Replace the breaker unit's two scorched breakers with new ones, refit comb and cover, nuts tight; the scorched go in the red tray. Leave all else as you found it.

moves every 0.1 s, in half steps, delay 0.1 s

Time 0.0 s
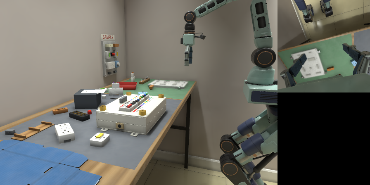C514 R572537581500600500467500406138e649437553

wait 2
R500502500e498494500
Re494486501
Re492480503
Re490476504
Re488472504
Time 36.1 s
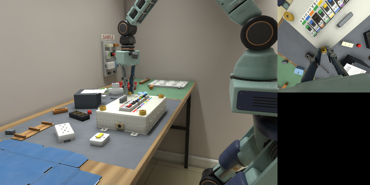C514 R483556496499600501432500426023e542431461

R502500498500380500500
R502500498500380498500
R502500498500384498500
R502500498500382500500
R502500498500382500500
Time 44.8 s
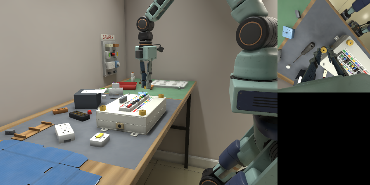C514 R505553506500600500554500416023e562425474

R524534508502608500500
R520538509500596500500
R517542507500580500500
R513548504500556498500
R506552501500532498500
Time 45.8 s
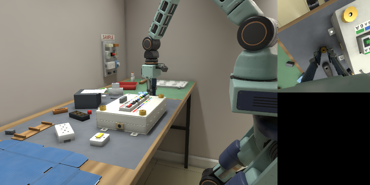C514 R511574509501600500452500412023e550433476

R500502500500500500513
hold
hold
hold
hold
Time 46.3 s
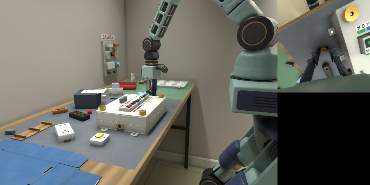C514 R511575509500600500452500412036e550434476

R500500500
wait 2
R500492498500504500500
R500480498500508500500
R501466496500526500500
R503458493500548500500
R505456491500572500500
R506458487500594500500
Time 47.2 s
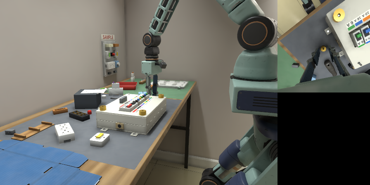C514 R511568508500600500435500424036e552430471

R506460487500604500500
R506460485500608500500
R506460485500610498500
R506460485500610498500e505482457
R505464483500610500500
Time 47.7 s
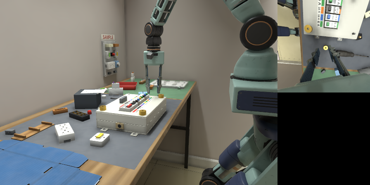C514 R513557504500600500400500508036e552423458

R507468481500608500500
R510478474500608498500
R511488468500610500500
R515496463500610500500
R514498461500610500500
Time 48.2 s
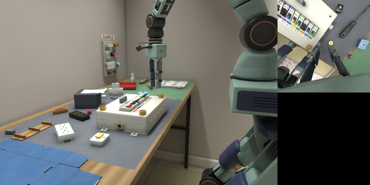C514 R515550498500600500447500585036e554419447

R514502461500608500500
R516502459500610498500
R515502463500600498500
R513502468500590500500
R508500476500566500500e492502463
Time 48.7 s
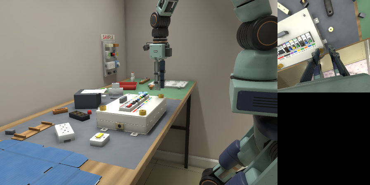C514 R520550487500600500553500585036e554418435

R506500485500540500500e484508464
R503502493500518498500e489506479
R500500500
R498498502500500500500
R500500500
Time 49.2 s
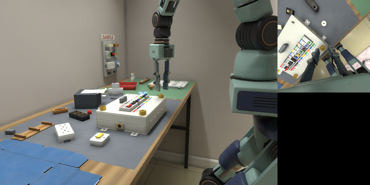C514 R521550483500600500579500561036e552419429

hold
hold
R500502500500502500500
R500506498500504500500e488506490
R499512496500506500500e479512485
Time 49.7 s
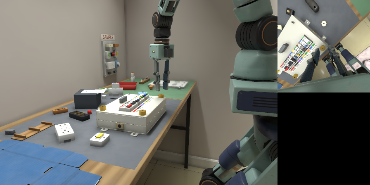C514 R521550483500600500579500561036e552419429

R497516494500506500500e478512487
R497520494500506500500e478514489
R499522496500506500500e476516492
R499522496500506500500e479514493
R500518498e481512493
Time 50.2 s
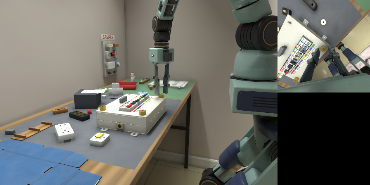C514 R521555482500600500583500556036e546422425

R500512500e485512492
R500508500e489508492
hold
hold
hold
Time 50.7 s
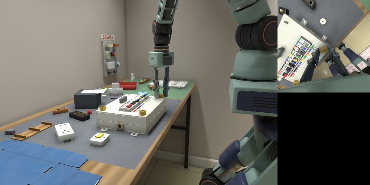C514 R520558481500600500583500555036e542425424

R500500500500500500476
hold
hold
hold
hold
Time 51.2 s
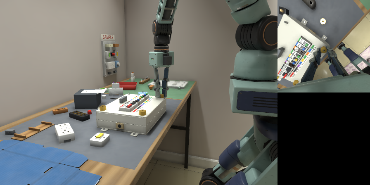C514 R520558481500600500583500555024e542425424

hold
hold
hold
hold
hold
R500500500500470500500
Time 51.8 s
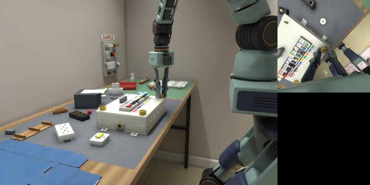C514 R520558481500600500583500555023e542425424

R500500500500436500500
R500500500500410498500
R500500500500396498500
R500500500500390500500
R500500500500388500500
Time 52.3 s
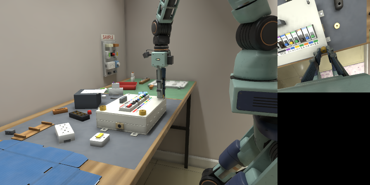C514 R520558482500600500527500596023e546422430

R500500498500388500500
R500500498498388500500
R500500498498390500500
R500500498498388498500
R500500498498390498500
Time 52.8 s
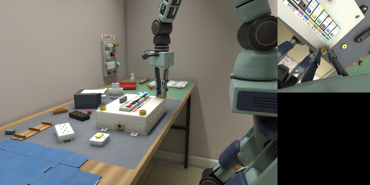C514 R521558482500600501429499571023e553419438

R500500498498388498500
R500500498498390498500
R500500498498390498500
R500502498498390498500
R500502498498390498500
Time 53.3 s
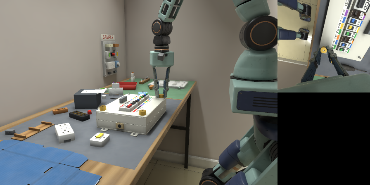C514 R520557482499600501401500484023e558417445

R500502498500388498500
R502502498500388498500
R502502498500386498500
R502502498500386498500
R502502498500388500500
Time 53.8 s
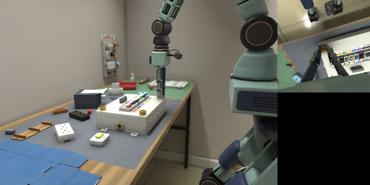C514 R520557482500600500475500403023e562416451

R502502498500388500500
R500502498500392500500
R500502498500390500500
R500502498500390500500
R500502498500388500500
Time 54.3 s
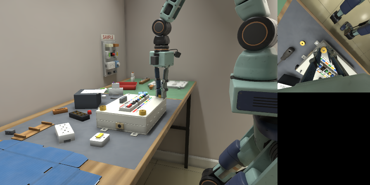C514 R521557482500600500572500430023e566417457

R500502498500390500500e509502519
R500500498498390500500
R500500498498388500500
R500500498500388500500
R498500498500388500500
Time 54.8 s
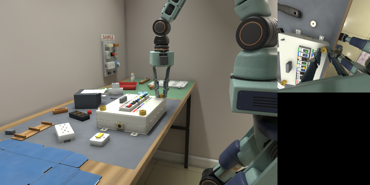C514 R521557482500600500599500517023e569417463

R498500498498390500500
R498500498498410500500
R498500498498434502500
R497500496498464502500
hold
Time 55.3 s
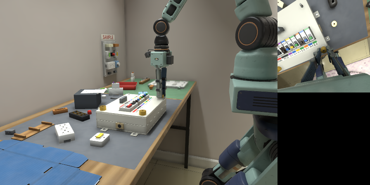C514 R521557483501600500550499587023e573419469

hold
R497500496498500500510
hold
hold
hold
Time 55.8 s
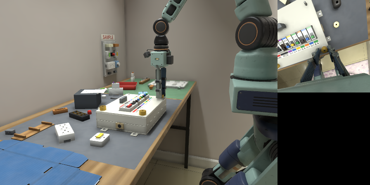C514 R521557482500600500544500590033e573419470

R500500502500508500500
R500500502500534500500
R500500500500564500500
R500502500500590500500
R500502500500608500500
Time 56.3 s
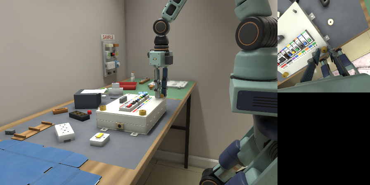C514 R521557482500600500571500570033e573418468

R500500500500616498500
R500498500500618498500
R500500500502618498500
R500500500502616498500
R500500500500620500500
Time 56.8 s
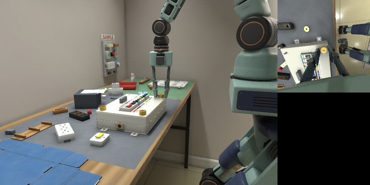C514 R521557482500600500595500470033e568417461

R500500500500620500500
R502500500500618500500
R500500500500616498500
R500500500500618498500
R500502500502618500500
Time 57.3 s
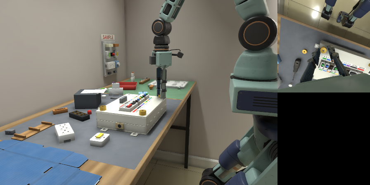C514 R520557482500600500515500401033e564416455

R500502500502618500500
R500500500500616500500
R500500500500616500500
R500500500500616500500
R500500500500618500500
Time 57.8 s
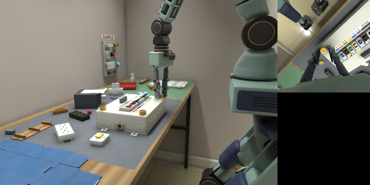C514 R520558482500600500418500443033e560417449

R500500500500616500500
R502500500500618500500
R502500500502618500500
R500500500502616500500
R500500500500618500500
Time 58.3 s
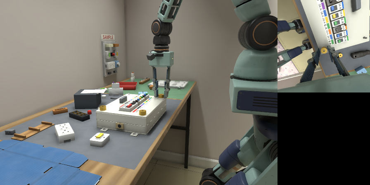C514 R521558482500600500412500548033e555418442

R500500500500616500500
R500500500500616500500
R500500500502618500500
R500500500502614500500
R500500500502596500500
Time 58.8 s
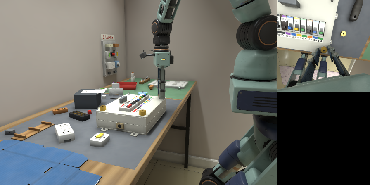C514 R520558481500600500503500600033e549420434

R500500500500572502478
R500500500500538502500
R500500500500512500500
R500500500
hold
